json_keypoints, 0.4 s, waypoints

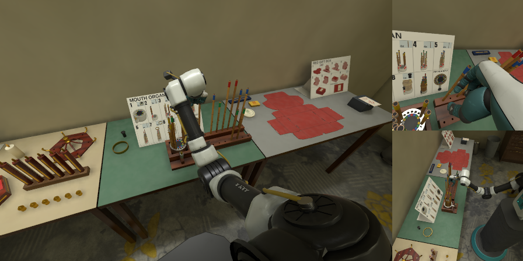R 588 -345 331, 21 12 -97, 60 -80 3, 10, tips 15 29 124, 15 65 126, 6 43 74, -10 40 66, -21 40 59. Base. Head -32 44. Camera 62 -48 762, 61 -38 -70, -53 -85 0
{"arm": {"points": [561.9, -359.6, 447.2, 578.6, -332.7, 330.5, 596.4, -356.7, 331.4], "thumb": [15.0, 29.1, 124.4], "index": [15.0, 64.7, 125.9], "middle": [6.4, 43.4, 74.3], "ring": [-10.0, 39.9, 65.9], "little": [-21.5, 39.6, 59.1]}, "base": [0.0, 0.0, 0.000], "head": [-0.558, 0.770]}

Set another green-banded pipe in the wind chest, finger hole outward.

{"arm": {"points": [528.7, -437.5, 426.3, 578.9, -413.1, 318.9, 585.5, -442.8, 319.6], "thumb": [14.8, 28.9, 124.4], "index": [15.1, 63.8, 125.8], "middle": [6.4, 43.5, 74.5], "ring": [-10.1, 40.5, 64.9], "little": [-20.9, 39.7, 58.8]}, "base": [0.1, 0.0, 0.000]}
